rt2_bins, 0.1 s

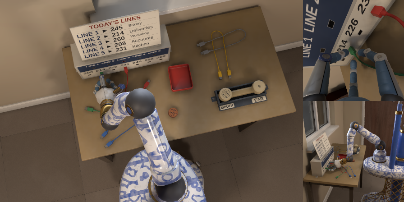R 575 174 57, 87 2 -49, -49 0 -87, 27, tips 0 -22 147, 18 11 147, -19 11 147. Base. Camera 72 58 1510, 24 -5 -97, -22 -97 -1

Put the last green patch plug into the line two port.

0 123 128 131 127 133 132 205 128 128 128 128 128 128 128 128 128 128 128 128
